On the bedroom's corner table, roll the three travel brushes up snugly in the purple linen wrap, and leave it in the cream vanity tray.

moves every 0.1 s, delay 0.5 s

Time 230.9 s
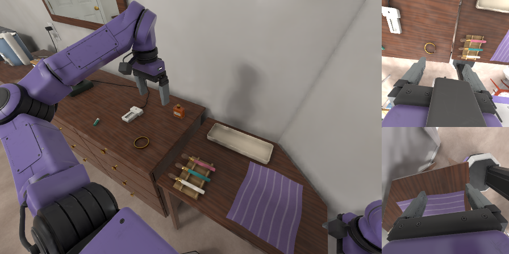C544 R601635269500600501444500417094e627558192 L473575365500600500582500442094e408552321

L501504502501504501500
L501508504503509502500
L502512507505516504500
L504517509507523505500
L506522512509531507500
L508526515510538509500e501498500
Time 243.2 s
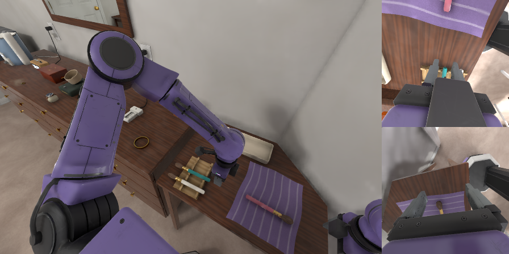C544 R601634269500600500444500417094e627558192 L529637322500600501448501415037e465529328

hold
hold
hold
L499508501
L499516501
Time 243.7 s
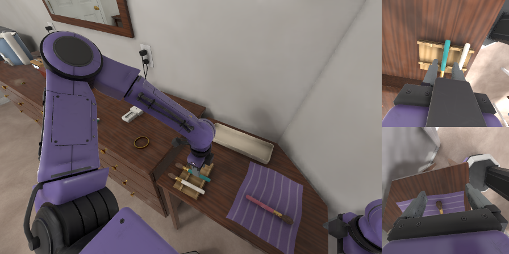C544 R601634269500600500444500417094e628558192 L511636330500600501450501413037e446530328

L499524501
L499528501e510511509
L500527501
L500522500
L500513500
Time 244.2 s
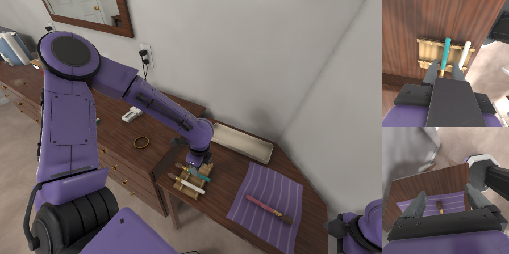C544 R601634269500600500444500417094e627558192 L511636331500600501451500413037e445530328

hold
L500502500
L500501500500500500464
hold
hold
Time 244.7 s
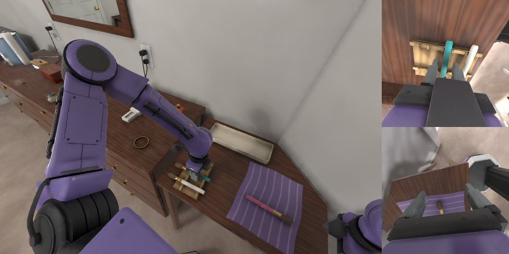C544 R601634269500600500444500417094e627558192 L510647331499600500451500413037e451534332

hold
hold
hold
L500491500
L502480499
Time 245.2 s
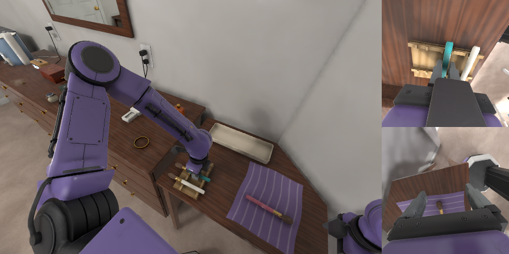C544 R601634269500600500444500417094e627558192 L510649331500600500451500413014e451535332

L511470495
L523468490500501500500
L539478485500502500500e526491495
L552492481
L559502478499502500500
L561505476500502500500
L561504475500502499500e555508493
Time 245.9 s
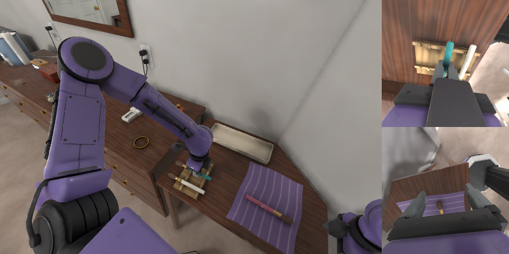C544 R601634269500600500444500417094e628558192 L512642330500600500451500413014e450532330

L561504475500502499500e552512491
L561504476500502499500
L561505476500503499500
L561504476
L561504476500502499500
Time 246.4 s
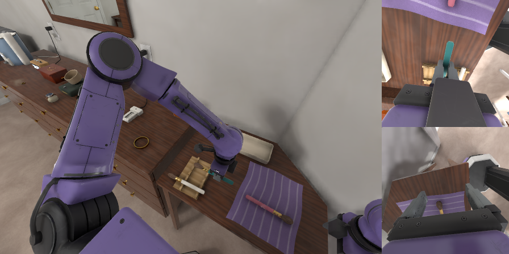C544 R601634269500600500444500417094e627558192 L533637322499600500449500414014e469530328

L560505477500502499500e544526480
L557509478
L544519483
L529530490500501499500
L514534496
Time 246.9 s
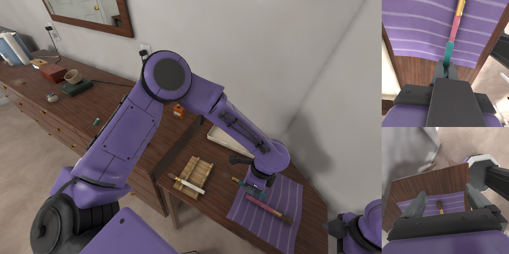C544 R601634269500600500444500417094e627558192 L560639311499600501445500416014e493536321

L505531499500501499510
L501521501501500499509
hold
hold
hold
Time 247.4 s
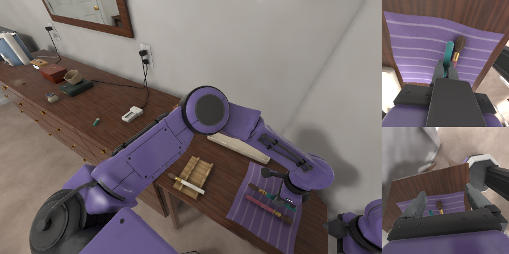C544 R601635269500600500444500417094e627558192 L582644302498600500444499417014e510549313

hold
hold
L500491501
L498479501500500500503
L488468503e483474509
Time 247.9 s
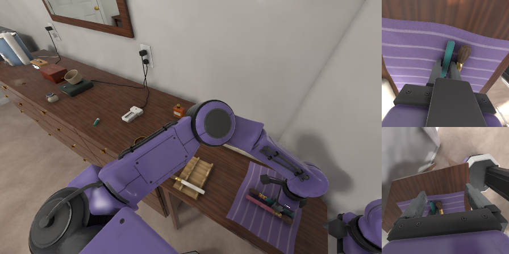C544 R601634269500600500444500417094e627558192 L584652302499600501443500418023e513555311

L474466505500499500503
L458474508
L445486511499498500504
L437495512499498500500
L435498513499498501503e452473518
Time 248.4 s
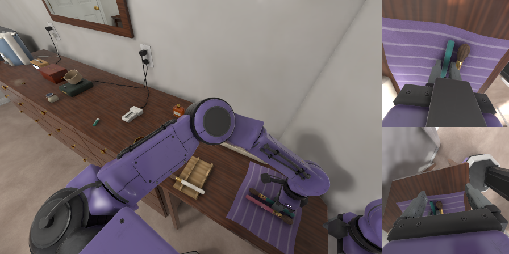C544 R601635269500600500444500417094e627558192 L584649302499600501443500418026e512552312

L435499513500498501500e451477516
L435499513500498501500
L434499513500497501500
L434498513
L434498513500498501500e442487506
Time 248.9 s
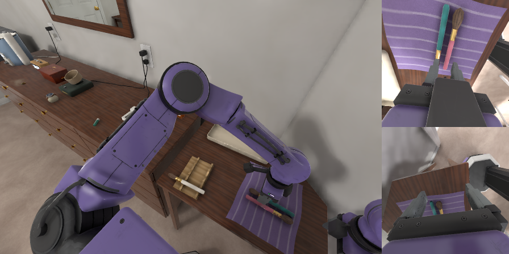C544 R601635269500600500444500417094e627558192 L565639306501600501445501417033e497537319

L435499513500498501500
L436499512500498501500
L439499512500498501500
L449499509500498501500e446499494
L462500506
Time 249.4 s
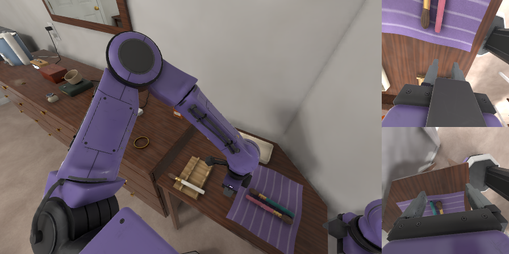C544 R601635269500600500444500417094e627558192 L537638312501600501448501415036e475528324

L478501504
L490502502
hold
hold
hold
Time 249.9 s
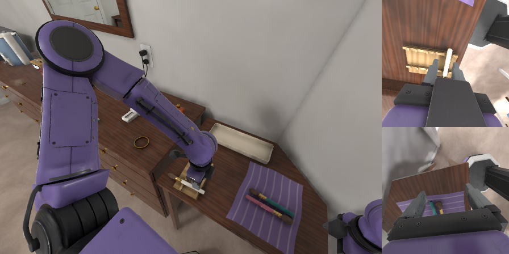C544 R601634269500600500444500417094e628558192 L509636318501600501450501413036e448525325

L500508500
L500515501
L500524501
L500528501499500500500
L500527500e515511511
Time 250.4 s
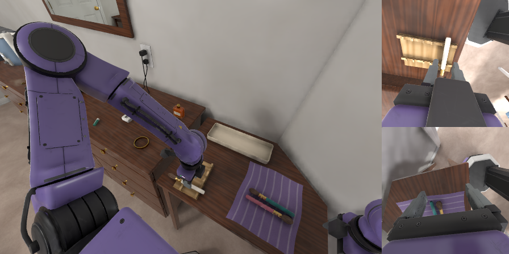C544 R601634269500600500444500417094e627558192 L504636319500600501451501413036e442525324

L500522500e511510509
L500514499e506505505
Le502502501
hold
L500501500500500500465
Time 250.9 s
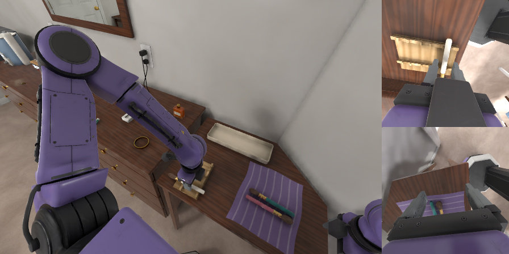C544 R601634269500600500444500417094e627558192 L504643319500600501451500413036e447527327

hold
hold
hold
hold
hold
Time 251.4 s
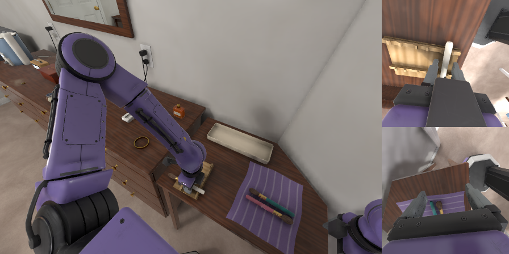C544 R601635269500600500444500417094e627558192 L504649319500600500451500413036e451530329

L500491500
L501481499
L510470495
L522468490
L538478485500501500500e525489493
L550491480500502500500e545496498
L558501477500503500500e557501499
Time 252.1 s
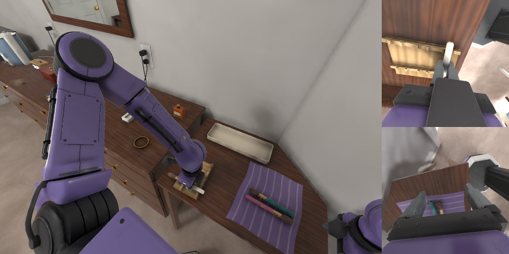C544 R601634269500600500444500417094e627558192 L504647319500600500451500413014e450530329

L560504476e559505496
L560505475500502499500e557508493
L559505474500502499500e553511491
L560505474499502499500
L560505475499502499500
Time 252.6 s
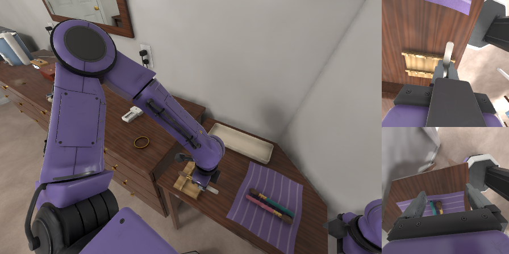C544 R601634269500600500444500417094e628558192 L518637313499600501450500414014e456524325

L560505475500502499500
L559505475500503499500
L559506476e542522482
L556509477500502499500e539527483
L543519483e532527486
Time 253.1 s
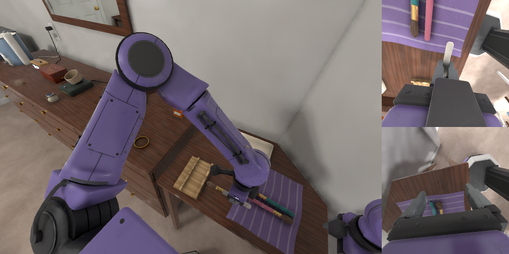C544 R601634269500600500444500417094e627558192 L544638302499600501447500415014e483528322

L527529490500501499500e525525489
L513533496e516521494
L505531499500500498510
L501521501500500499509
hold
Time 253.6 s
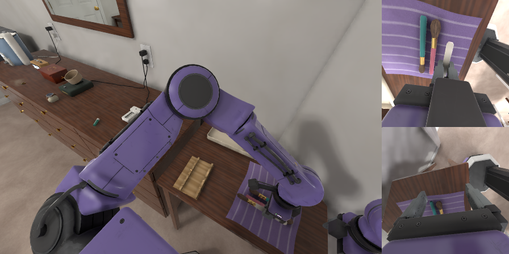C544 R601634269500600500444500417094e627558192 L570641291498600500444499417014e503538313

hold
hold
L499501500
hold
hold
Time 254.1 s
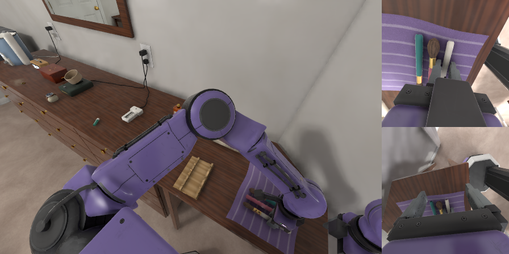C544 R601634269500600500444500417094e627558192 L575652289499600500443500418023e512547310

hold
L500494500
L499486500500500500503
L491478499
R498501500500500500490 L480476498
R490503501 L465482496
R480507501500500499469 L455491495500499500505e474472508
R465511502 L451498495
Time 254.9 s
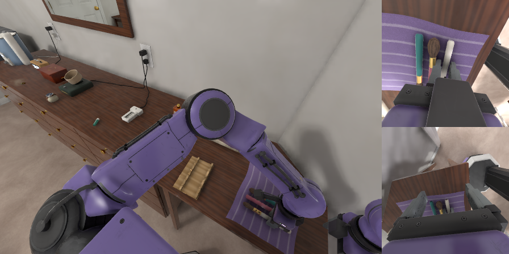C544 R601634269500600500444500417094e627558192 L575651289499600500443500418024e511547310

R454514503500499500460 L453501495
R447516504500499500460e498494538 L461501496
R446516504501499500478 L471501497
R454514503 L483501498
R466511502
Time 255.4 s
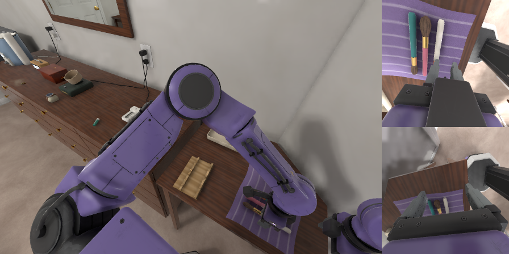C544 R596636269500600500444500417094e627558194 L562643288500600501444500417031e504537312

R480507501500500501500
hold
hold
hold
hold
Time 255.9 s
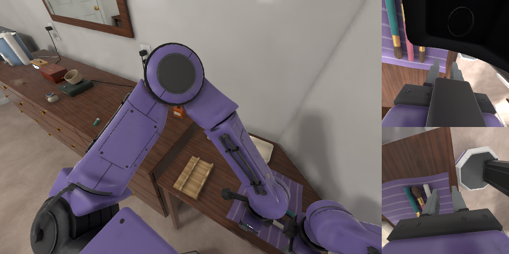C544 R575642271501600500445501417032e626555211 L549643286500600500444500417031e496529313

hold
hold
hold
R500502500
hold
hold
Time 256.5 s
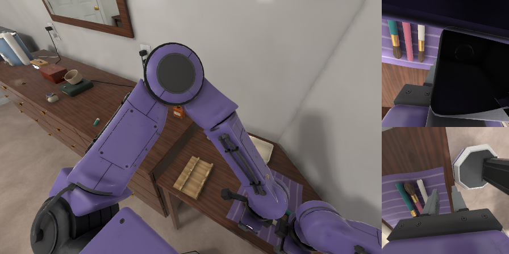C544 R571643271500600500445500417032e625555216 L548643286500600500444500417031e496529313

hold
R500508501501500499500 L500508500501500499500
R501515501 L500515500502500499500
R501522502502500499500e501511505 L500522500502500499500
R502524502502500499500e501513505 L500524501502500499500
R501522501502500499500e501512504 L500522501
R500518500 L500518500501500499500
R500511500 L500511500
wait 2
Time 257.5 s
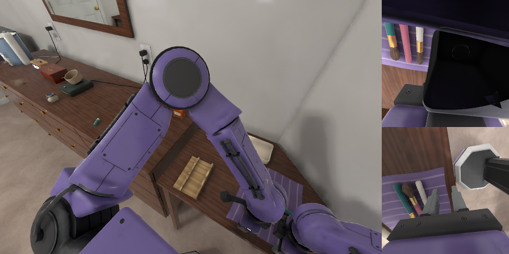C544 R572647271501600501445502417032e625557218 L548647286500600502444502417031e499530312

R500505500 L500504500500500500503
R500504500500500500468 L500503500500500500470
hold
hold
hold
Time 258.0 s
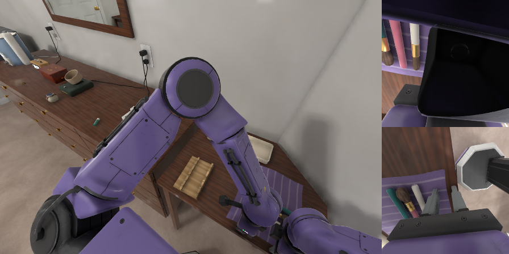C544 R572653272502600503445504417031e625560220 L549653287502600503444504417030e503533310

hold
hold
R502494503498500501500 L502494504498500502500
R504485506496500503500 L505484509496500503500
R510476515495500504500 L511476517495500504500
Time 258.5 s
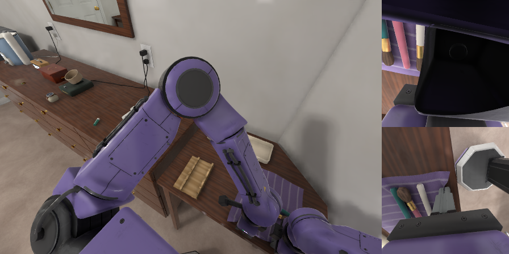C544 R572653272502600503445504417002e625560220 L549653287502600503444504417002e503533310

R515474524494500504500e498489501 L515474524494500504500e479507526
R519480531493500504500e496495509 L520480531493500505500e485516526
R522489535492500505500 L523489535492500505500e492523524
R523498535492500505500 L523498536492500505500e499526518
R522502534493500505500 L522502533492499505500e503526513
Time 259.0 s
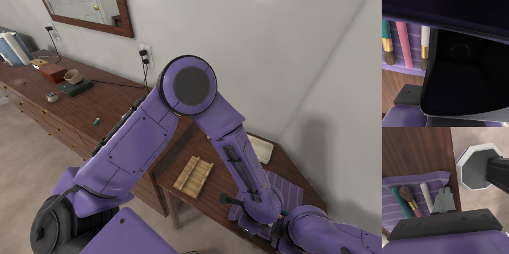C544 R572650273501600501445501417002e625559219 L549650288500600501444501417002e500533312

R520505530494500504500 L520504530494500504500e507525508
R518505528495500504500 L518505527495500503500
R516506525495500503500 L516506525496500503500
R515506523496500503500 L515506523496500503500
R513505521497500502500 L514506521497500502500
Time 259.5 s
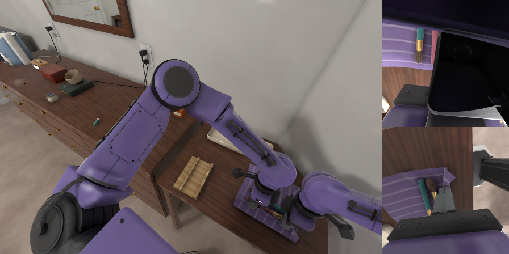C544 R581643285494599490445488417002e623557223 L558642301493599490444488418002e495541323

R512504519498500501500 L513505519497500501500
R511504517498500501500 L511505517498500501500
R510506516498500501500 L510506516498500501500
R508511512498500501500e493512513 L508510512498500502500
R506515508498500501500e495513509 L505514508
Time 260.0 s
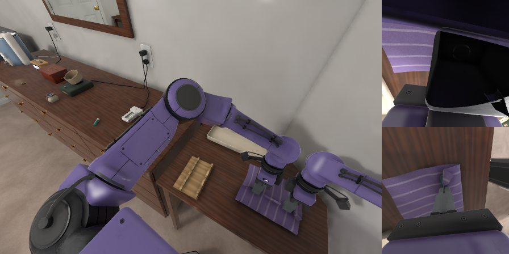C544 R589645298487597481446477419002e619561234 L566644313487597482446477419002e499552325

R501516501497500502500 L501516501497500502500
R498513496496500503500 L498514496496500502500
R493509490494500504500 L493509490494500504500
R490505485493500505500 L490504485493500505500
R488502481492500505500 L487502481492500505500
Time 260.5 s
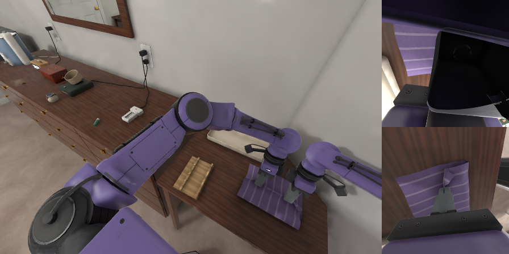C544 R594647306485596477447473420002e615565241 L571646321484596477446473420002e504560324

R487500479493500504500 L486501479493500505500
R486500478493500504500 L486500478493500504500
R485500478494500504500e505499493 L486500478494500504500e495498505
R486501479494500504500e505501493 L486500479494500504500e492499506
R487501481494500504500 L487501481495500504500
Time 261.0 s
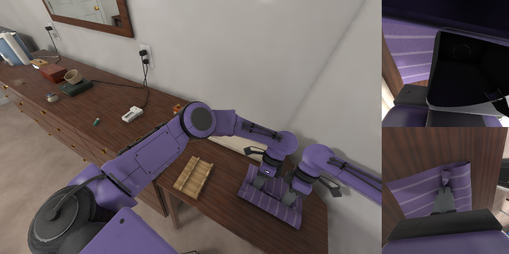C544 R593651303481594471449465422002e614569243 L570651319480594471448465422002e505565323

R492501487 L491501487496500503500
hold
R499501498
hold
hold
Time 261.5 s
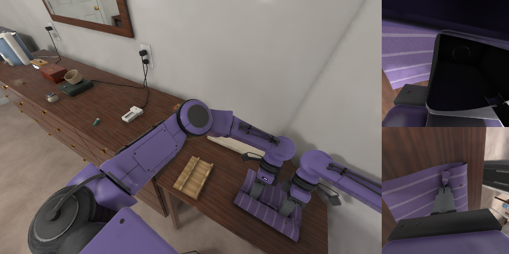C544 R586651294475589462451454426002e616569240 L564651309474589462450454426002e503565325

R501501502502500499511 L502500503502500498513
R502499504503500498513 L504497505504500497500
R504496506505500497500 L505490508507500495500
R505492507506500496500 L506484507509500494497
R510487506507500495500 L506483497513500492500
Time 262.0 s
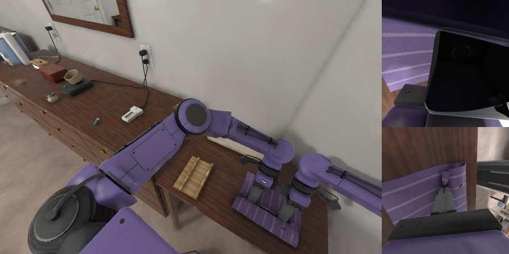C544 R584651291473587458452450427002e617569239 L561651306472587459452450428002e503565326

R513484503508500495500 L504487484516500490497
R521484499509500494500 L503493473519500488500
R527486497511500493500 L502498468519500487500
R533489494511500493500e514491468 L502500465519500487500e506460473
R535492493510500493500e514495467 L502500465518500488493e510462466
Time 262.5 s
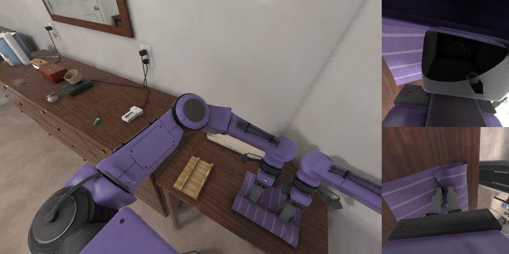C544 R585649292476590463451456425015e617567238 L563648308477591465449458425012e501560326

R531495493508500494500 L502500467517500488500e513464459
R524496494507500495500 L501500471515500490500e513468456
R514498497 L500501481510500493500e509479468
hold
hold
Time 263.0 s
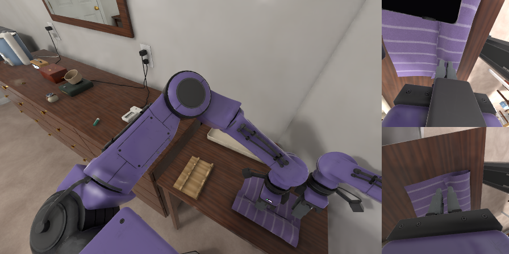C544 R595643292485596477447472420015e622561229 L565644297494599492445490417007e501543319

hold
hold
L499506498500502500500
L498511497500503500500
L498516498
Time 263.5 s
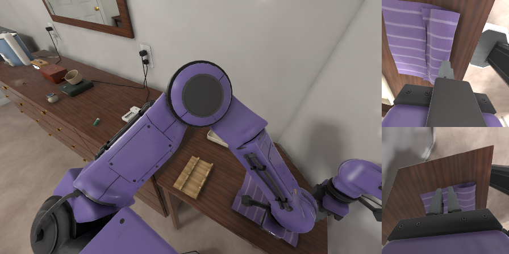C544 R605641290491599486446483418015e625561220 L565644287507599512445514418000e506531304

L500515501
L505511508
L510506515
L515502522
L518503526
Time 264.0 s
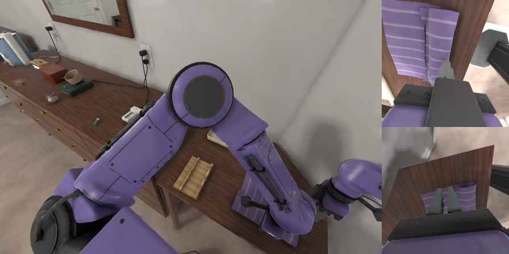C544 R605641290491599486446483418015e625561220 L565645286508599512444514419000e507532304

L519503529
L519504529
L518504527e500516512
L515503523e500514511
L510497515
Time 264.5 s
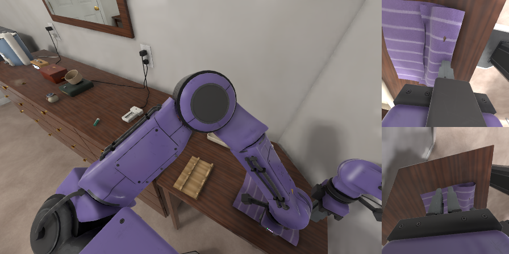C544 R605641290491599486446483418015e625561220 L568649290508599512443514419000e509536306

L504487505
L492485488
L482488475
L479495471
L483499475
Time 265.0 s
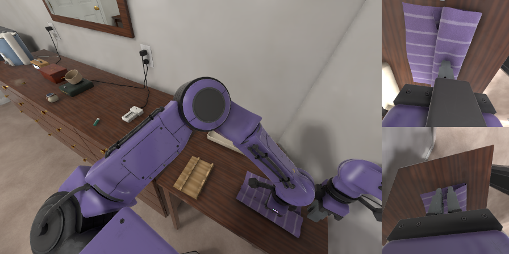C544 R605640290491599486446483418015e625561220 L576649302508599511443514419000e508542311

L490501485
hold
hold
hold
L500507500500501500500e500504504
